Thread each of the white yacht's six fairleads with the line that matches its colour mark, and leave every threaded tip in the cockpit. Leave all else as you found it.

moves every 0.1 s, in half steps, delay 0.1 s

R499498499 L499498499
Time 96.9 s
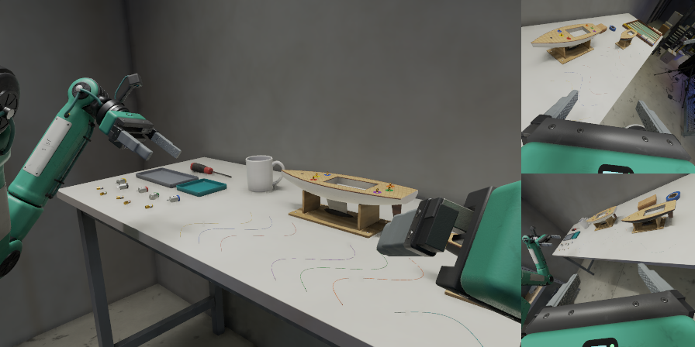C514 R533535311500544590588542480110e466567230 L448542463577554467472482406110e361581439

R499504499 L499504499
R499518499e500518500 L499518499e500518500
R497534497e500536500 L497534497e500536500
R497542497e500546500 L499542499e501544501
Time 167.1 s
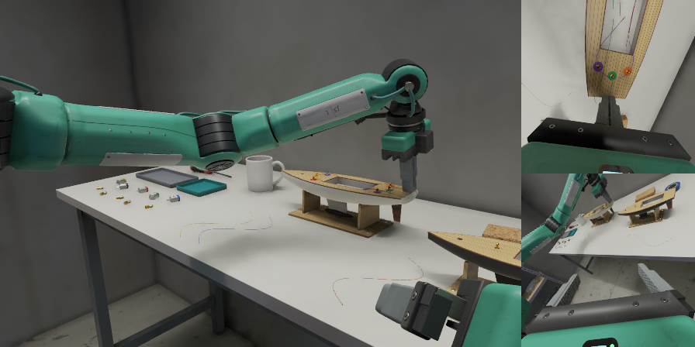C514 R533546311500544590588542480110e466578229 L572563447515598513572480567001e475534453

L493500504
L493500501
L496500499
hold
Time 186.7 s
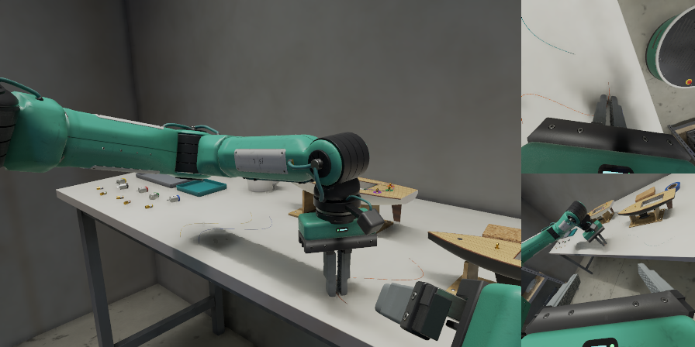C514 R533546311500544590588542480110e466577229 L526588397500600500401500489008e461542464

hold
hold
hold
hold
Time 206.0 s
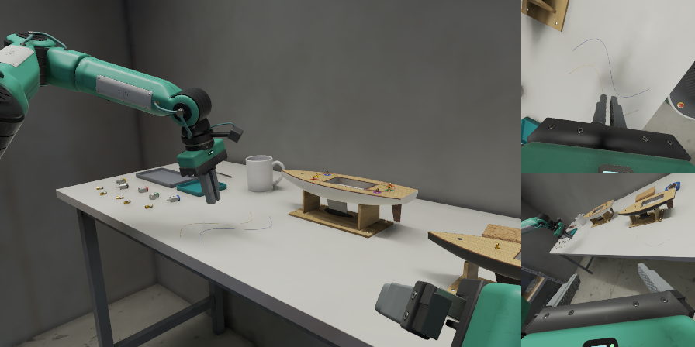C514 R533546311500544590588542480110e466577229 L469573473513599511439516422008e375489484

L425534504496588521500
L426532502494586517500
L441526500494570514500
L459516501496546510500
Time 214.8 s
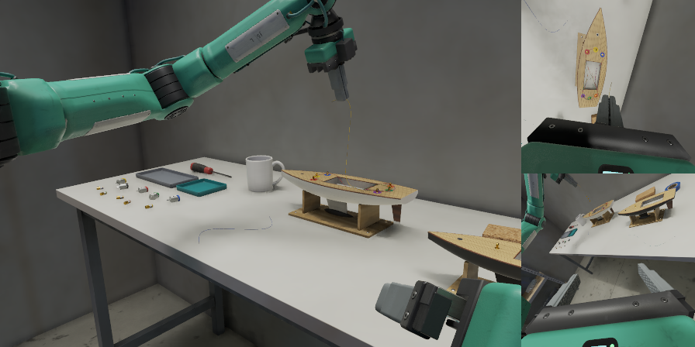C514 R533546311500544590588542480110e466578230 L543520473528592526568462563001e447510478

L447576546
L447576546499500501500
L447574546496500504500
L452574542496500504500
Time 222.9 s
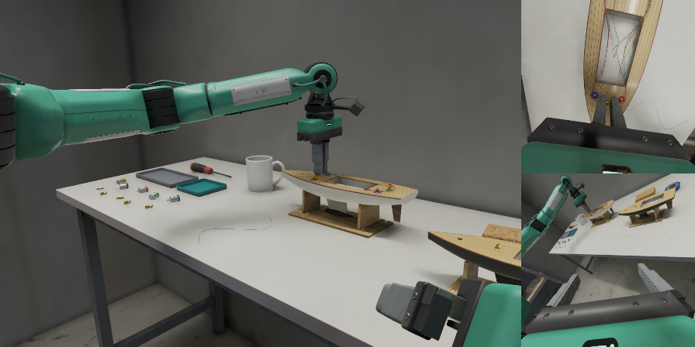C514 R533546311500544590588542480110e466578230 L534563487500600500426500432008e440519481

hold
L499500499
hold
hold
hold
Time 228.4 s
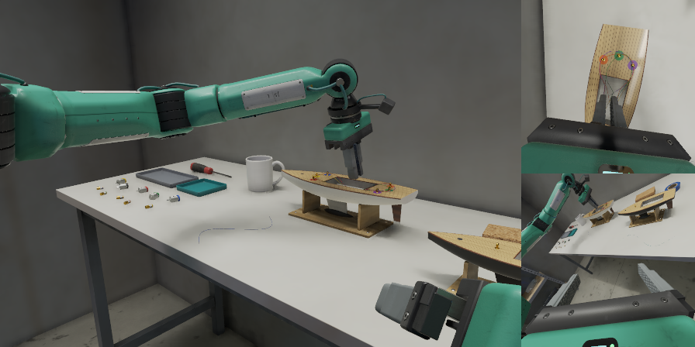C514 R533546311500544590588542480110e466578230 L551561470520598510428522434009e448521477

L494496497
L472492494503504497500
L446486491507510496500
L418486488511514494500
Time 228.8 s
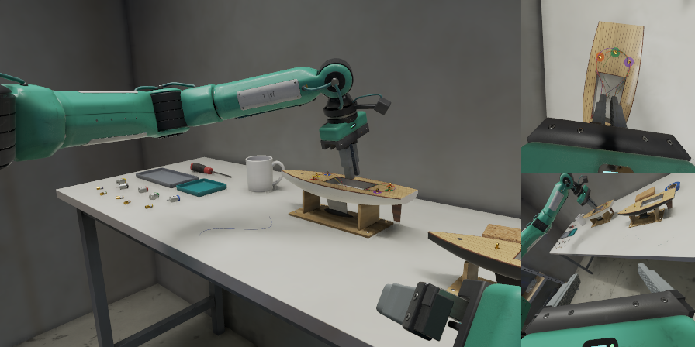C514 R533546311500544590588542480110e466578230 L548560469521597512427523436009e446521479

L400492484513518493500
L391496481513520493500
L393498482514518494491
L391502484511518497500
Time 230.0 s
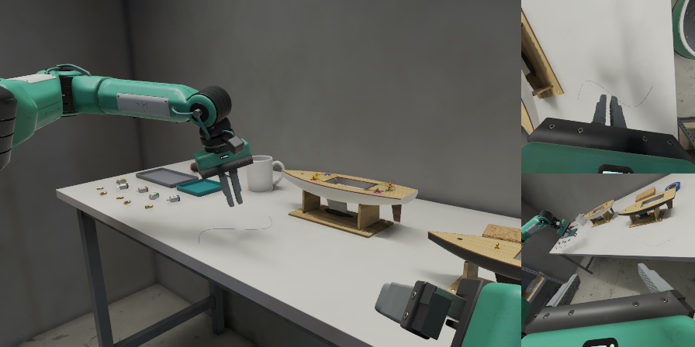C514 R533546311500544590588542480110e466578230 L481573464516598510404518476008e386508489

L405550498486522523500
L428536498489516517500
L453522498494510511500
L476510498497504506500
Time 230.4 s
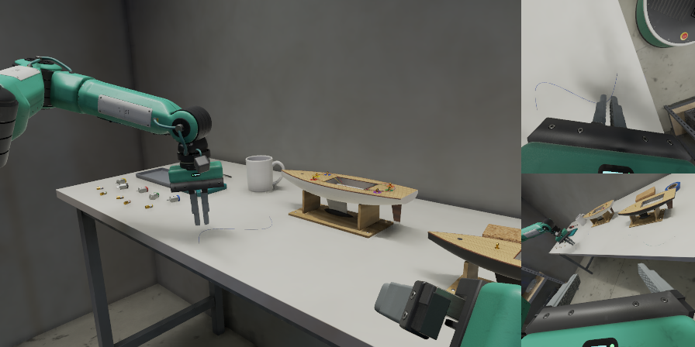C514 R533546311500544590588542480110e466578230 L464582464502600501401502490008e375502487

hold
hold
hold
L504510487500504500500
L507524476500506500500
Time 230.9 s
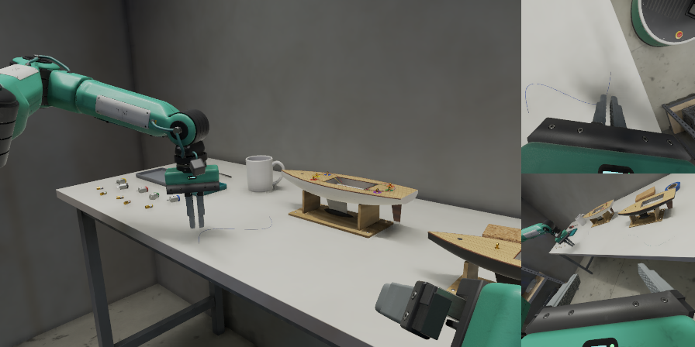C514 R533546311500544590588542480110e466577230 L462583464501600500400501490008e374502486

L506526480
L501518490501502499500
L497508497
L497502497
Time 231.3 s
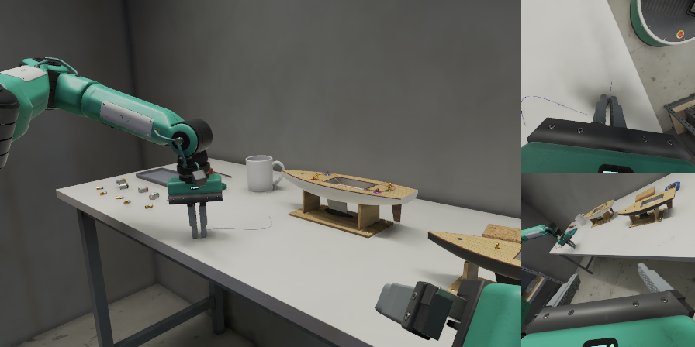C514 R533546311500544590588542480110e466577230 L464588461501600500400501494008e378503487

hold
hold
L497500497
L497498497500500500497
hold
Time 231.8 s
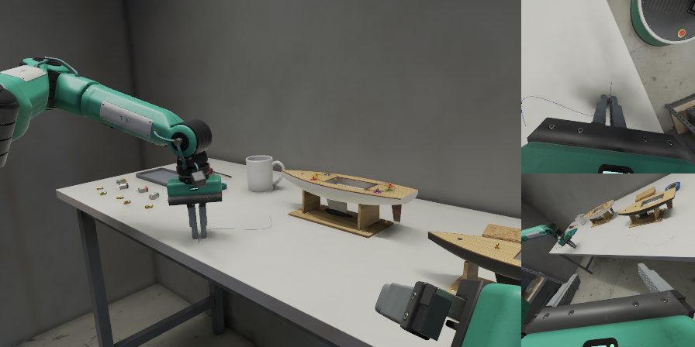C514 R533546311500544590588542480110e466578230 L464588461501600500400501494008e378503487

hold
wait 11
L499498499500500500496
hold
hold
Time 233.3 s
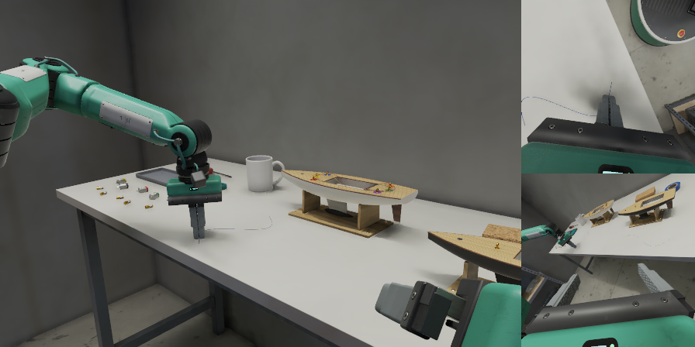C514 R533546311500544590588542480110e466577230 L463588460501600500400501494000e378502487

L503476503501496499500
L510452507503490497500
L528430517504474493500
L545418529507458490500e507516504
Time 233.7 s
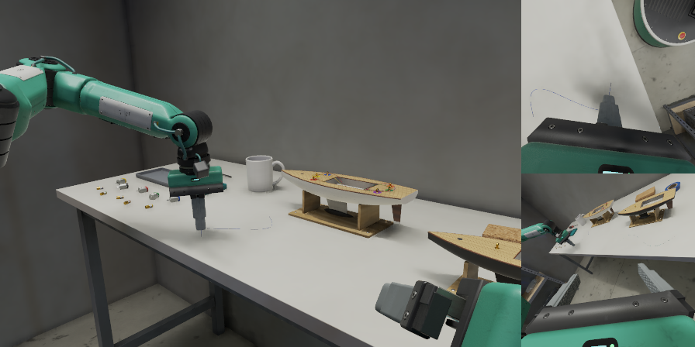C514 R533546311500544590588542480110e466577230 L465582462502600502401502488000e377502487

L552412536507452487500
L553410537509450486500
L553406537507448484500
L552408536506450483500
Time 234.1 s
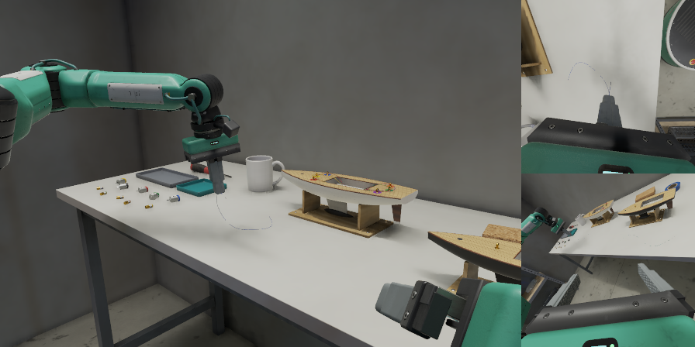C514 R533546311500544590588542480110e466578230 L477563470510599509412513454000e379505488

L549408536506450480500
L546408533506450480500
L542406529502444479500
L539406526502438476500
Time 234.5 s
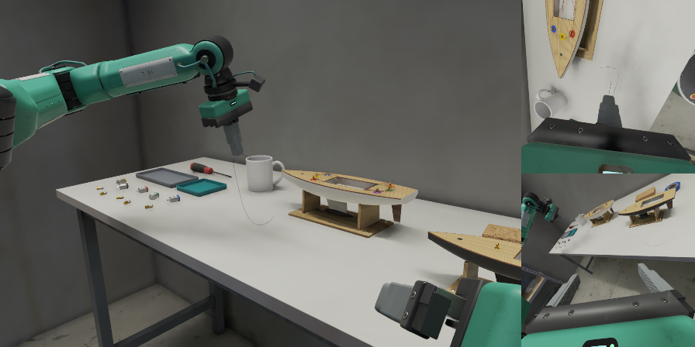C514 R533546311500544590588542480110e466578230 L488544477518597517438525426000e386507489

L537408523497428472500
L535416519495422469500
L535424513489418469500
L537432509483418469500
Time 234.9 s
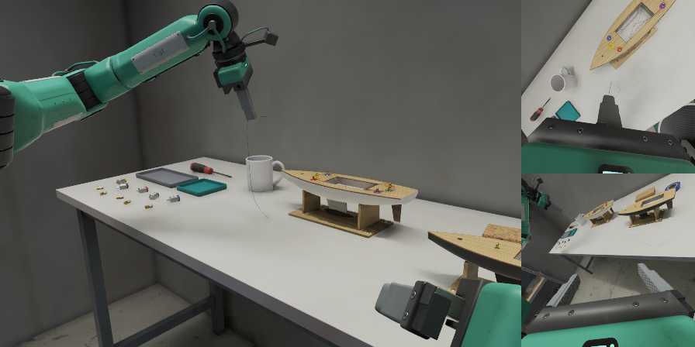C514 R533546311500544590588542479110e466578230 L496525482526593526491529405000e396510490

L540438503479418470500
L544444496475418472500
Re500500500 L551452489473418473500e581502491
L557458486473418473500
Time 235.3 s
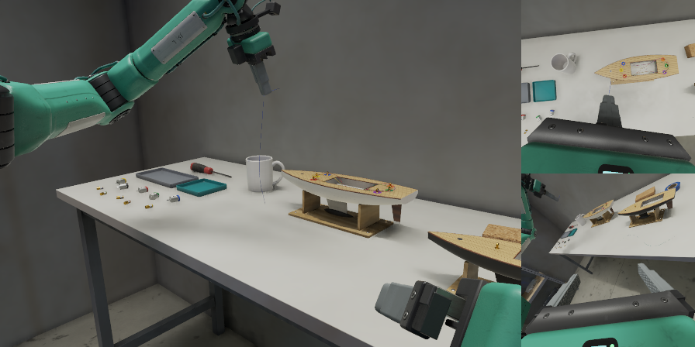C514 R533546311500544590588542479110e466578230 L506513483530592527553507416000e411512490

L562462484475418474500
L568472478473418476500
L572478474473418476500
L575484471473418476500e575478471
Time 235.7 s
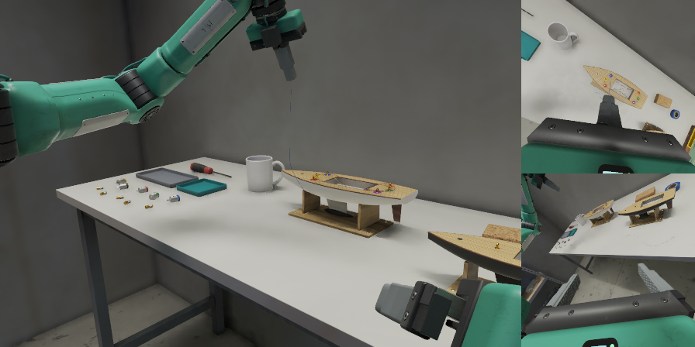C514 R533546311500544590588542479110e466578229 L520506479530592526591481463000e429511486

L575488468475418477500e567468471
L572486468475416477500e562464469
L567490468475418477500e561468468
L560492469476424479500e551474469
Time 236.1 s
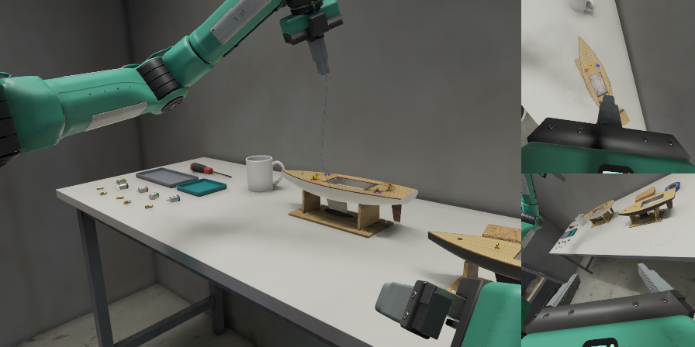C514 R533546311500544590588542480110e466577229 L536504472529592526590465526000e444506479

L550494474483440483500e548482469
L541494479489462489500
L531498486494482494500
L523506492
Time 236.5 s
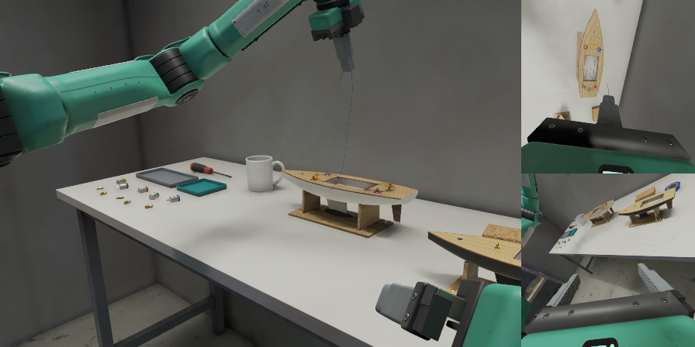C514 R533546311500544590588542480110e466578229 L547503467528592526569462562000e453502473

L511516494501500499500
L504524496
L500524497
L497522500
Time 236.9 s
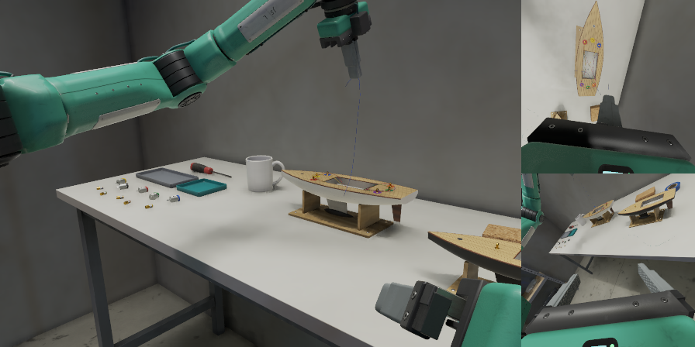C514 R533546311500544590588542480110e466578229 L550507467529592526568461562000e455503472

L486526508
L473538521499500501500
L459556535
L452568542499500501500
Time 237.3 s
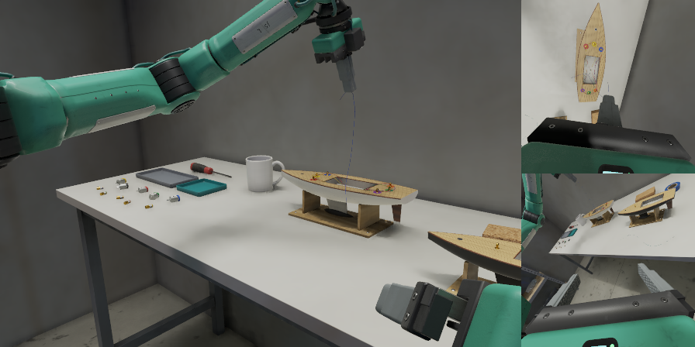C514 R533546311500544590588542480110e466578229 L547515470528592526568462562000e451506475

L447574546497500503500
L447576546
L447576546499500501500
L447574546497500503500
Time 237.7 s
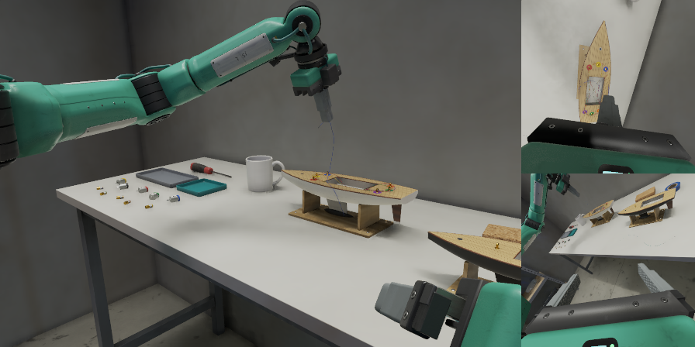C514 R533546311500544590588542480110e466578229 L536532480527593525569464563000e437513483

L452574545496500504500
L457574539494500506500
L463576534493500507500
L469574528491502508500
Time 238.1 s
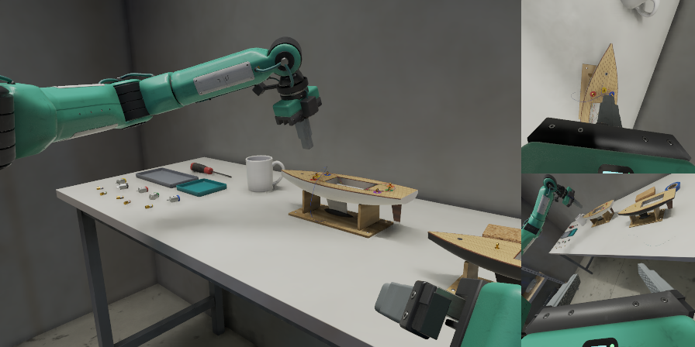C514 R533546311500544590588542480110e466578229 L527549490523595522570468564000e423516487

L473562527493508510500
L477544525499522510500
L487522518507550513500
L497506514514578514500
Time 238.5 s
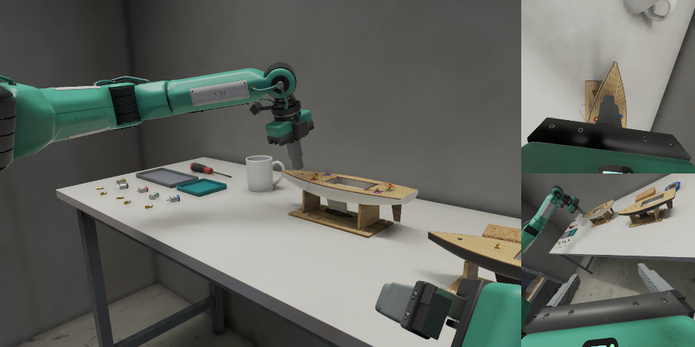C514 R533546311500544590588542480110e466578229 L522561496518597516579476556000e418516488

L506498511515592516500
L508498511518594516500
L510496513518594516500
L510496513518594516500
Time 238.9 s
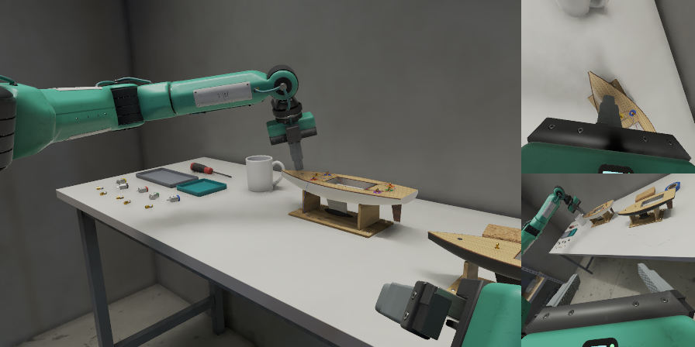C514 R533546311500544590588542480110e466578229 L523562499518597516598483491000e419517488

L511494511518594516500e517496497
L513494510518594516500
L516494507518596516500
L516498502518594516500
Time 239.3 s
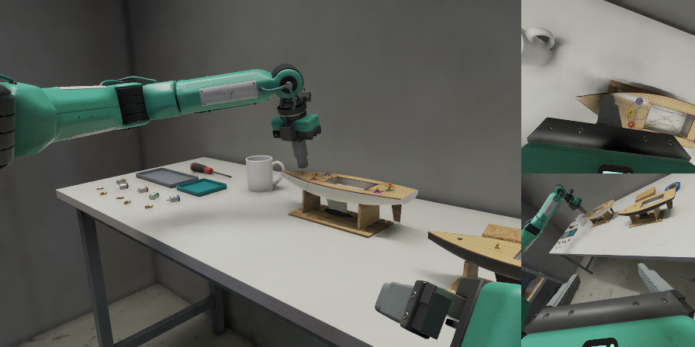C514 R533546311500544590588542480110e466578229 L526561502518597517569500428000e422517488

L514496500517594514500
L514494497517596514500
L510496496515594516500
L507498493515594519500
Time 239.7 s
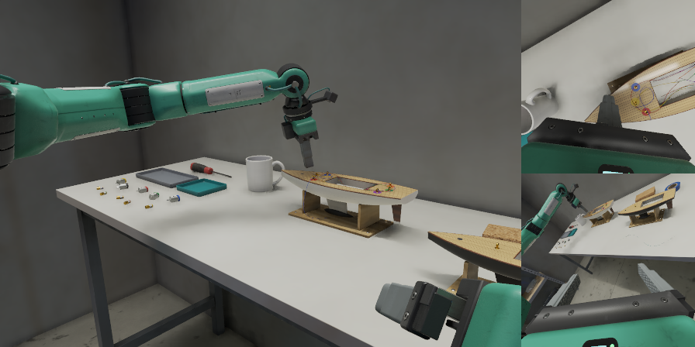C514 R533546311500544590588542480110e466578229 L530561502519597516506515401000e425517487

L504498490515594519500
L504498490513590518500
L503502492508574514500
L503504494506552509500
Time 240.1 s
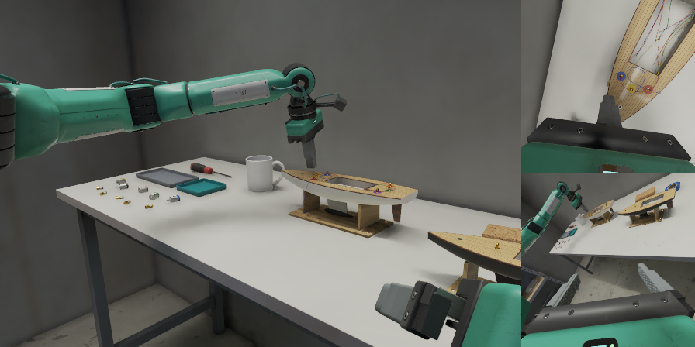C514 R533546311500544590588542480110e466578229 L531562501515598514441521422000e429518486

L501502496504528504500
hold
hold
hold
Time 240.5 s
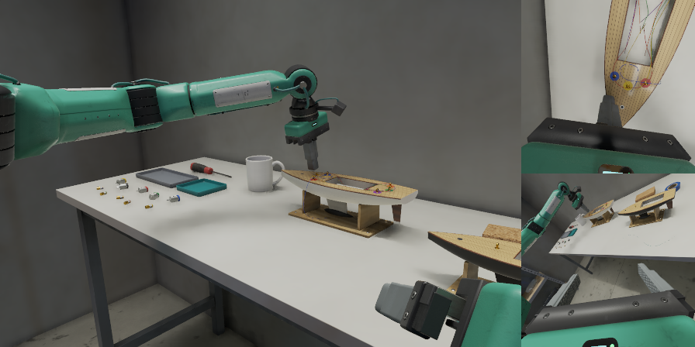C514 R533546311500544590588542480110e466578229 L532563500515598514428520434000e430518485

L497498497504500504500e511492497
L496498496510500510500e521496493
L496498493518500516500
L496500493522500520500
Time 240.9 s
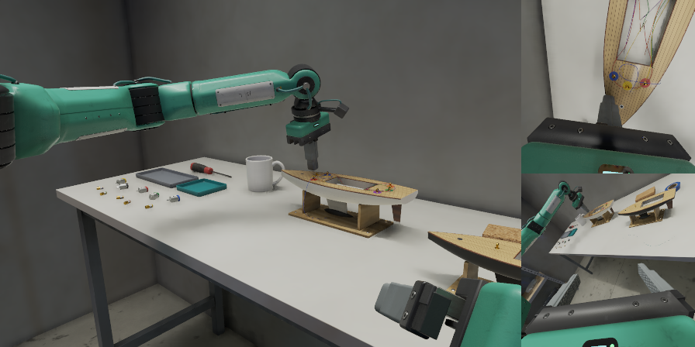C514 R533546311500544590588542480110e466578229 L532563500512598517427520435000e431517485

L496498493524500521500
L494498494524500521500
L493498493522500523500
L494498494520498520500
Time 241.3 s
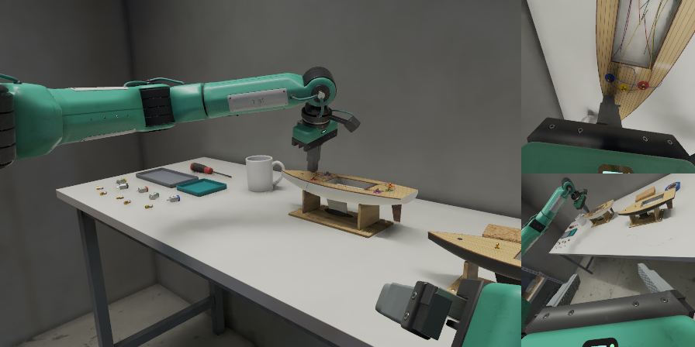C514 R533546311500544590588542480110e466578229 L531563499495593536423520439000e438518482

L497498494517500514500
L497498494511500509500
L496498496504500504500
hold
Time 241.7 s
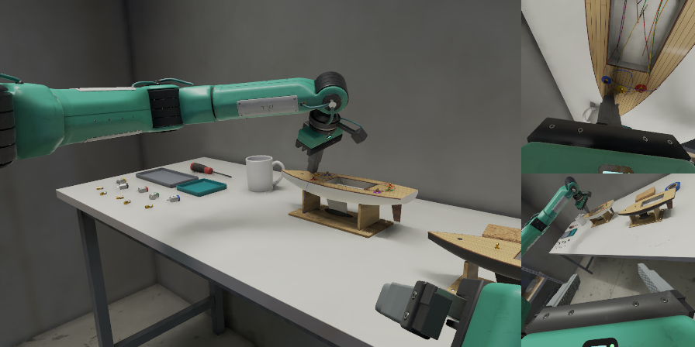C514 R533546311500544590588542480110e466578229 L530563498487588545422519440000e443518480

hold
L499480496500488494510
L499466493500472486509
L500470489500452475500
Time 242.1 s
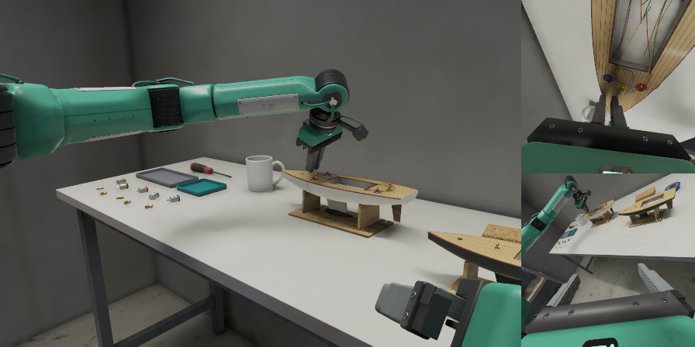C514 R533546311500544590588542479110e466578229 L531561498486589544426521436010e444518480

L503482486500432466500
L502492484500422463500
L503496483500420463500
L502496484499420465500
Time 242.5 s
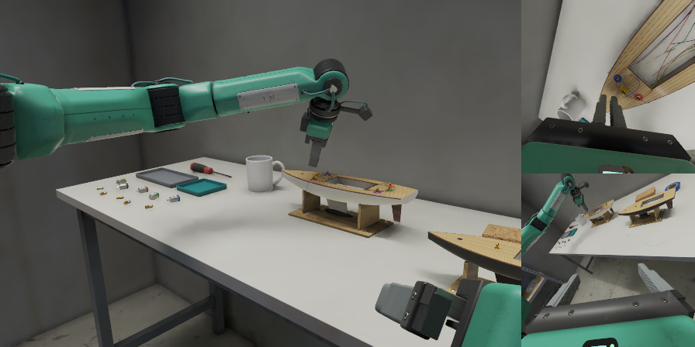C514 R533546311500544590588542480110e466578229 L531558495488592537473533410008e444518480

L502496484497418466500
L502498484497418469500e504498499
L503496483497416472500e503500497
L503496483496414473500
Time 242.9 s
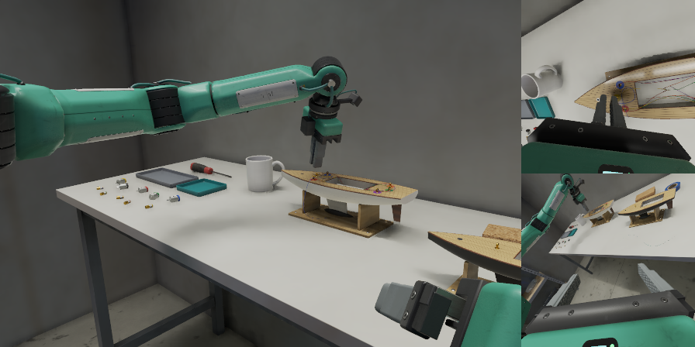C514 R533546311500544590588542480110e466578229 L532558492491595529538530412008e444519480

L502498484495416475500
L502498484496416476500
L502496484495416477500
L503496483494416480500
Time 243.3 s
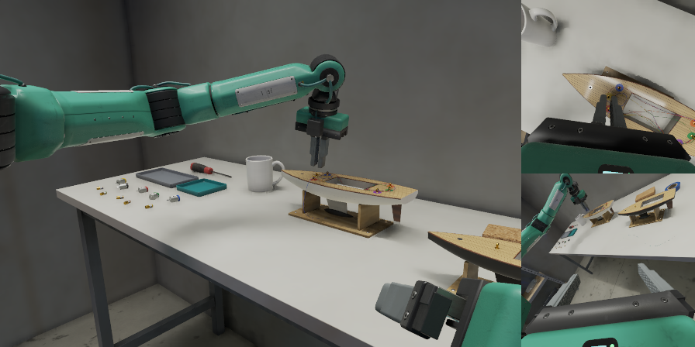C514 R533546311500544590588542480110e466578229 L533558489494598520586515452008e443520480

L503496483493412482500
L502498484492414486500
L502496484492414486500
L503496483492412489500
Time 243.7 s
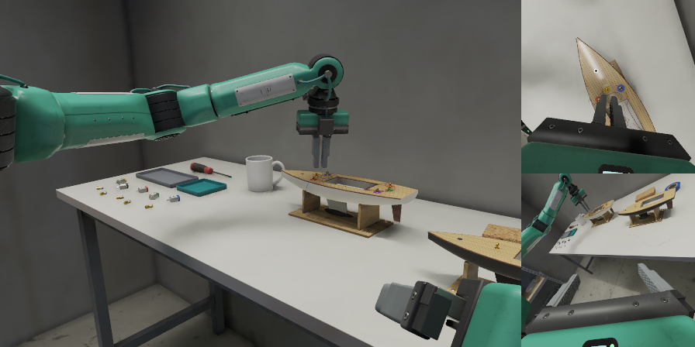C514 R533546311500544590588542480110e466578229 L534558486496599510599502513008e443522480

L502496484490414490500
L502496484490420493500
L502496487492432494500
L501498490494454497500
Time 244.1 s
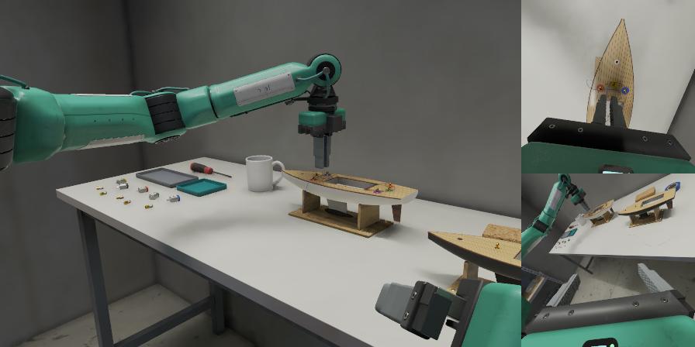C514 R533546311500544590588542480110e466578229 L535558483499600502573499568008e443523480

L499498496497476497500
L499496496499490499500
L497496497
hold
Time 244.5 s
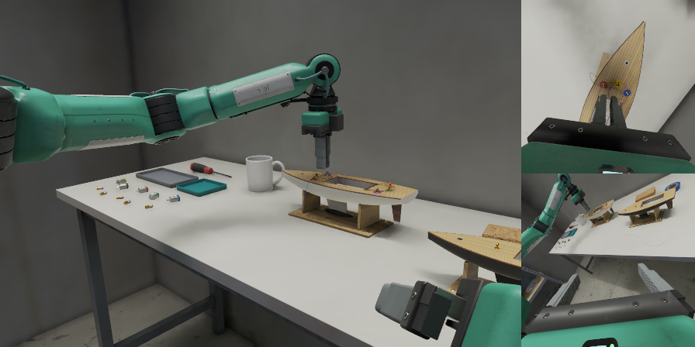C514 R533546311500544590588542480110e466578229 L535558482500600500561500579008e443524480

hold
L497514500503504503500
L496528501506506506500
L496528501
L497518500501502501500
